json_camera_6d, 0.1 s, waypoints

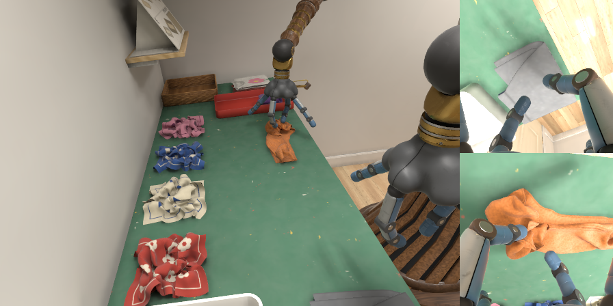R 204 -131 1267, 1 90 43, -60 35 -72, 46, tips 0 -33 179, 146 0 157, 0 33 179, -143 0 160. L 302 131 502, 10 85 52, 95 -25 21, 35, tips 0 27 179, 146 0 157, 0 -27 179, -146 0 158. Base. Camera 644, -10 -84 -52
{"right": {"position": [0.204, -0.131, 1.267], "rotation": [0.802, 0.245, -0.545, -0.597, 0.349, -0.722], "gripper": 0.046, "thumb": [0.000, -0.033, 0.179], "index": [0.146, 0.000, 0.157], "middle": [0.000, 0.033, 0.179], "ring": [-0.143, 0.000, 0.160]}, "left": {"position": [0.302, 0.131, 0.502], "rotation": [-0.311, -0.474, 0.824, 0.945, -0.247, 0.214], "gripper": 0.035, "thumb": [0.000, 0.027, 0.179], "index": [0.146, 0.000, 0.157], "middle": [0.000, -0.027, 0.179], "ring": [-0.146, 0.000, 0.158]}, "base": [0.000, 0.000, 0.000]}

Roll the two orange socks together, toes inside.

{"right": {"position": [0.203, -0.131, 1.267], "rotation": [0.802, 0.244, -0.545, -0.597, 0.349, -0.722], "gripper": 0.046, "thumb": [0.000, -0.032, 0.179], "index": [0.146, 0.000, 0.158], "middle": [0.000, 0.033, 0.179], "ring": [-0.147, 0.000, 0.156]}, "left": {"position": [0.301, 0.131, 0.502], "rotation": [-0.302, -0.477, 0.825, 0.948, -0.240, 0.208], "gripper": 0.035, "thumb": [0.000, 0.027, 0.179], "index": [0.146, 0.000, 0.158], "middle": [0.000, -0.027, 0.179], "ring": [-0.146, 0.000, 0.158]}, "base": [0.000, 0.000, 0.000]}
